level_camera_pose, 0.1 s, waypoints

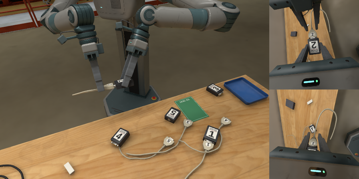R -162 417 508, 12 92 -38, -25 40 88, 36. L -72 419 533, -39 79 -47, -25 40 88, 49. Camera 645, -5 65 75, 100 7 0
R460604377512592462475540588036 L482605383461579453475540588049

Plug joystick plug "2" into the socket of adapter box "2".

R458599378513592462475540588036 L482605383460579453475540588039
